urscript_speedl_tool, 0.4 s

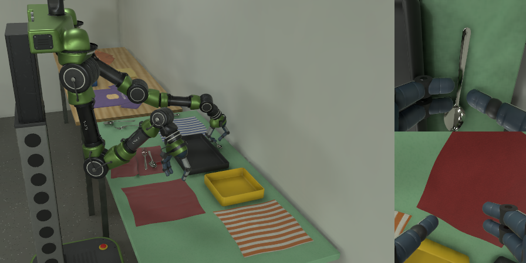R -56 861 1426, 0 100 0, -82 0 57, 53, tips 0 -35 145, 12 35 146, -12 35 146. L 134 995 1997, 0 100 0, 94 0 33, 13, tips 0 15 129, 12 -15 130, -12 -14 130. Base. Camera 1014, 1 43 90, 100 -3 0

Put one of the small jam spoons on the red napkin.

speedl(in_tool([0.000, 0.000, 0.000, 0.00, 0.00, 0.00]), a=5) # right
rq_move(149) # right
set_thumb([0.000, 0.000, 0.000]) # right
set_index([0.000, 0.000, 0.000]) # right
set_middle([0.000, 0.000, 0.000]) # right
speedl(in_tool([0.000, 0.000, 0.006, 0.00, 0.00, 0.00]), a=5) # left
rq_move(228) # left
set_thumb([0.000, 0.000, 0.000]) # left
set_index([0.000, 0.000, 0.000]) # left
set_middle([0.000, 0.000, 0.003]) # left
set_base([0.000, 0.000, 0.000])
